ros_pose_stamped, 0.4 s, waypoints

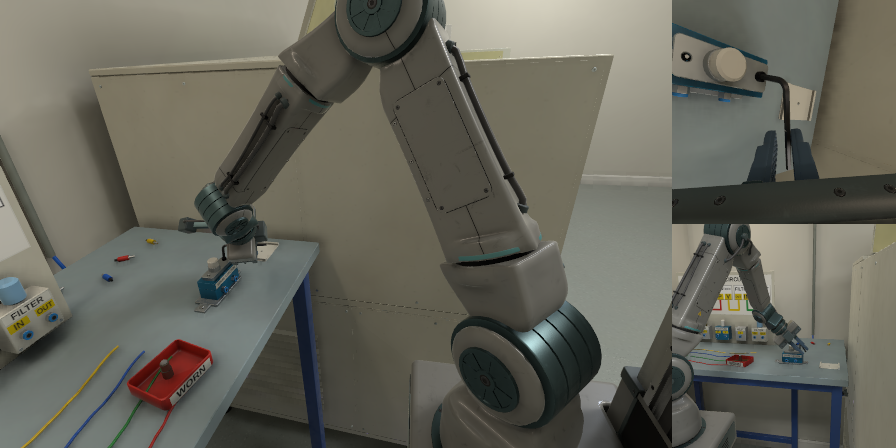R 512 -301 80, 20 -67 -71, 21 -68 70, 14. Base. Camera 184 312 453, 20 -88 -44, -98 -20 -5
pose: {position: {x: 0.5120, y: -0.3008, z: 0.0798}, orientation: {x: 0.915, y: 0.138, z: 0.053, w: 0.376}}
gripper: {position: 0.0141}
base: {forward: 0.0000, left: 0.0000, turn_left: 0.000}

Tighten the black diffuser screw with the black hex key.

pose: {position: {x: 0.5110, y: -0.2713, z: 0.0757}, orientation: {x: 0.972, y: -0.017, z: -0.005, w: 0.234}}
gripper: {position: 0.0133}
base: {forward: 0.0000, left: 0.0000, turn_left: -0.001}
